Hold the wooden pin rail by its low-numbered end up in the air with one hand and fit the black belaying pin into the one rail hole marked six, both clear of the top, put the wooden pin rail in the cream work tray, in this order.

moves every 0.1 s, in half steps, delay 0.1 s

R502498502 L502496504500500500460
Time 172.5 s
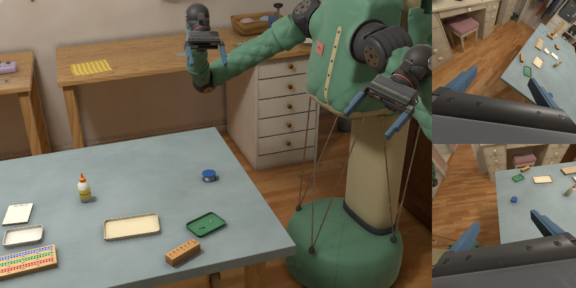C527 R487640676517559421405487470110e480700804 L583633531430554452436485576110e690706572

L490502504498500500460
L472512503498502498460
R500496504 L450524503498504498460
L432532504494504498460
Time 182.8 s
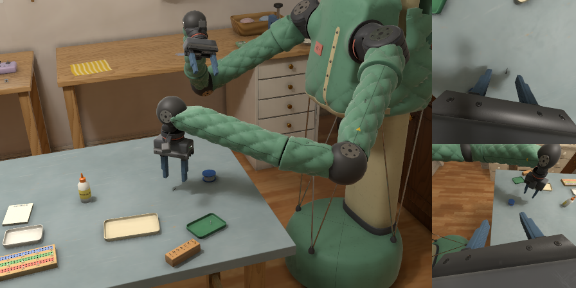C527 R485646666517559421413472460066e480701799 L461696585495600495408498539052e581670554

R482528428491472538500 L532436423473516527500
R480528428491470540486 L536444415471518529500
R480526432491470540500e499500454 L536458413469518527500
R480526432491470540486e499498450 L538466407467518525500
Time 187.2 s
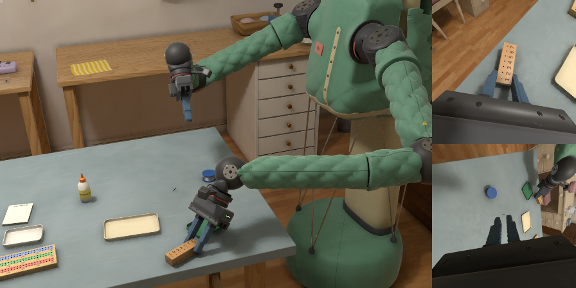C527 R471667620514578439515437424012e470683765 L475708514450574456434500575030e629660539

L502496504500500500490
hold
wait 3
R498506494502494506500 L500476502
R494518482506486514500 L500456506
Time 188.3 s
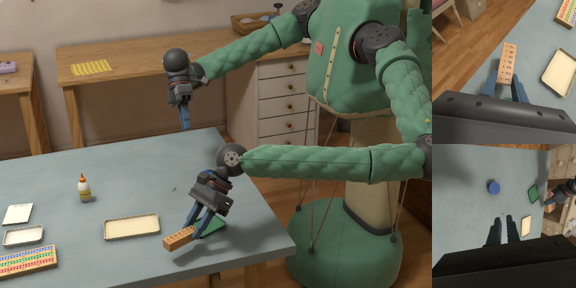C527 R469672613512584448536447423012e469677757 L474696517446572457438500579030e631657538

R483530450527448531500e508440406 L482450574492550516500
R483530448529444529500e513436400 L482462582492554518500
R483534452529444525500e519440399 L482476586495552520500
R483538454531446523500e527442397 L482480588497550520500
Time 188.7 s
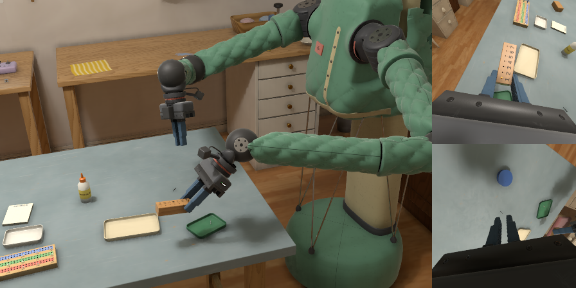C527 R465680602508595469574474438012e470663740 L470685532426563476469500595030e637654537

R485544460530458517500e535456397 L486482584498546518500
R487548466528470511500 L488480576500540516500
R491554476520484507500 L490478566500532512500
R494552484514494506500 L492478558500526510500
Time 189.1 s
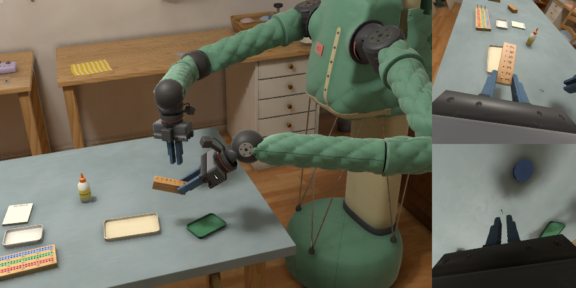C527 R461691592503600493592495462012e476653721 L467682549415553502502500600030e639653537

R498542494 L495480542502518508500
R500530500 L497484530502512506500
R500512502 L500490516500506502500
R502500502
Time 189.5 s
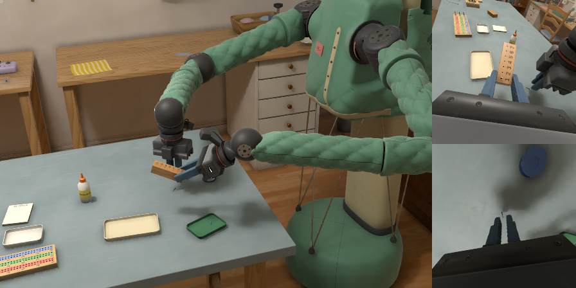C527 R460701590500600500594500465012e479655715 L465678558413547515517500599030e639654537

L502496502
R502498502
hold
hold
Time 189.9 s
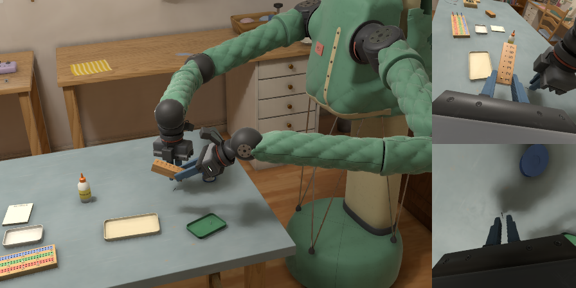C527 R460701589500600500594500465012e479655715 L465678558413548516518500598030e639654537

R500504506
R500512510500502500500
R500518512500504500500
R498522512500506500500
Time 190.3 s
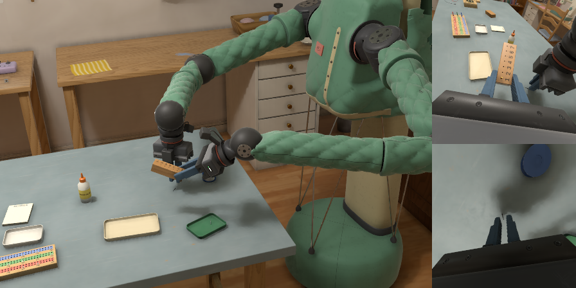C527 R460703590500600500593500464012e479656716 L465678558413548516518500598030e639654537

R500520510
R502516506
R502512502
R500508502
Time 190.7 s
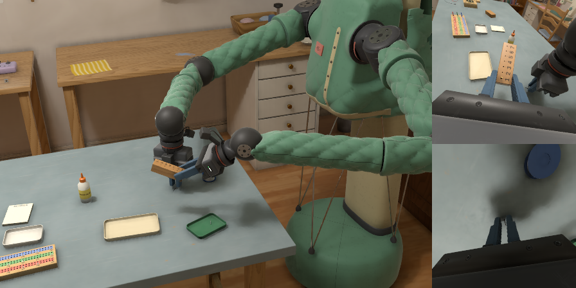C527 R460708592500600500592500462012e479659718 L465678558413548516518500598030e639654537

R502504502
R502502502
R502500502
hold
